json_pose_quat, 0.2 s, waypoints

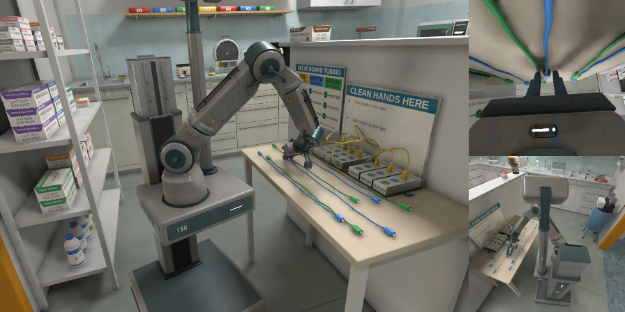R 40 489 724, -75 18 -64, -23 -97 -1, 24. Base. Camera 884 -295 1193, -79 48 -37, 53 84 -5
{"arm": {"position": [0.040, 0.489, 0.724], "rotation": [0.054, -0.900, 0.102, 0.421], "gripper": 0.024}, "base": [0.000, 0.000, 0.000]}

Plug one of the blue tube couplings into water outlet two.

{"arm": {"position": [0.039, 0.489, 0.723], "rotation": [0.053, -0.900, 0.102, 0.420], "gripper": 0.000}}
